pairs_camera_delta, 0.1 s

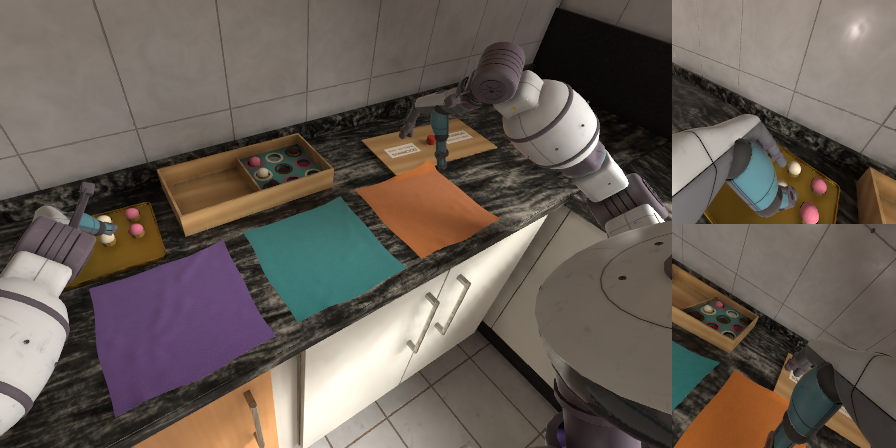R 212 -189 921, -7 72 70, -47 -64 61, 119, tips 21 -14 152, 30 130 154, 6 130 155. L -505 3 799, 11 4 99, 97 20 -11, 19, tips 21 -30 153, 22 -86 155, 9 -54 92. Base. Camera 662, 7 -72 -70

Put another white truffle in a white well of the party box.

R: position x=+0 y=+0 z=+0 | L: position x=+0 y=+2 z=+2 grip=+1 thumb thumb_x=+0 thumb_y=+2 thumb_z=+0 index index_x=+0 index_y=-2 index_z=+0 middle middle_x=+0 middle_y=+0 middle_z=-1
